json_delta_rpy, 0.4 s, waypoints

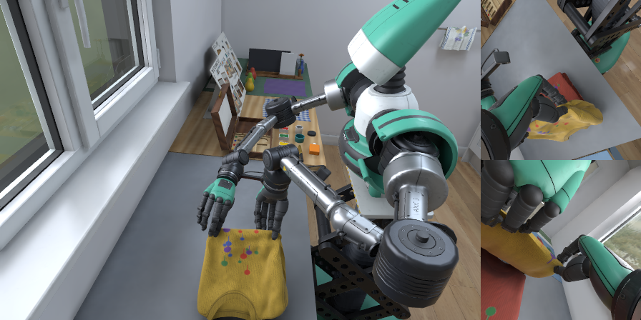R 461 260 175, 23 62 -75, -4 77 63, 2, tips 15 36 125, 21 52 126, 9 53 128, -13 47 122, -28 49 109. L 309 248 176, 1 53 -85, -3 85 53, 0, tips 14 -36 125, 21 -51 126, 5 -51 126, -13 -48 122, -28 -49 110. Base. Camera 356 834 783, 7 -83 -56, -99 -11 4

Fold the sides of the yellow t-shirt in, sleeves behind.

{"right": {"position": {"x": 1.6, "y": -13.3, "z": -8.3}, "grip": 0.00, "thumb": {"thumb_x": 4.7, "thumb_y": 36.8, "thumb_z": -18.8}, "index": {"index_x": -2.2, "index_y": -23.3, "index_z": -11.4}, "middle": {"middle_x": -4.3, "middle_y": -14.1, "middle_z": -8.5}, "ring": {"ring_x": 0.0, "ring_y": 0.7, "ring_z": 0.0}, "little": {"little_x": 0.1, "little_y": 0.0, "little_z": 0.0}}, "left": {"position": {"x": 0.9, "y": -12.5, "z": -8.2}, "rotation": {"roll": 1.4, "pitch": 0.0, "yaw": 0.1}, "thumb": {"thumb_x": 5.4, "thumb_y": -36.7, "thumb_z": -17.8}, "index": {"index_x": -1.6, "index_y": 21.8, "index_z": -10.0}, "middle": {"middle_x": -0.1, "middle_y": 11.9, "middle_z": -6.5}, "ring": {"ring_x": 0.1, "ring_y": 0.2, "ring_z": -0.2}, "little": {"little_x": 0.1, "little_y": 0.0, "little_z": 0.0}}, "base": {"forward": -0.2, "left": 0.0, "turn_left": 0.0}}
